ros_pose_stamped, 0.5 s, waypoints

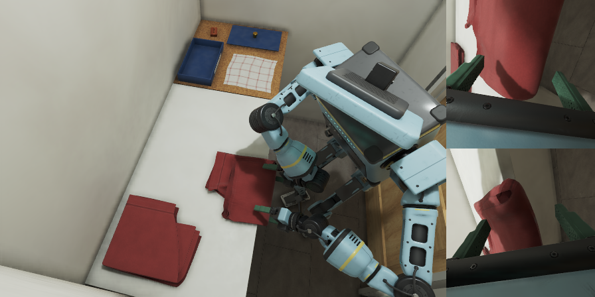R 364 -50 1, 46 -68 -57, -47 35 -81, 102. L 479 99 2, 51 -64 -58, -47 35 -81, 108. Base. Camera 772 349 1059, -21 -48 -85, -92 40 0
right_pose: {position: {x: 0.3639, y: -0.0499, z: 0.0009}, orientation: {x: -0.342, y: 0.817, z: -0.455, w: 0.092}}
right_gripper: {position: 0.1018}
left_pose: {position: {x: 0.4786, y: 0.0987, z: 0.0016}, orientation: {x: -0.354, y: 0.814, z: -0.445, w: 0.118}}
left_gripper: {position: 0.1077}
base: {forward: 0.0000, left: 0.0000, turn_left: 0.000}

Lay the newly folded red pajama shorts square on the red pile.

right_pose: {position: {x: 0.3914, y: -0.0698, z: -0.0017}, orientation: {x: -0.340, y: 0.814, z: -0.462, w: 0.093}}
right_gripper: {position: 0.0928}
left_pose: {position: {x: 0.5052, y: 0.0782, z: -0.0012}, orientation: {x: -0.354, y: 0.809, z: -0.452, w: 0.125}}
left_gripper: {position: 0.0987}
base: {forward: 0.0001, left: -0.0002, turn_left: 0.000}
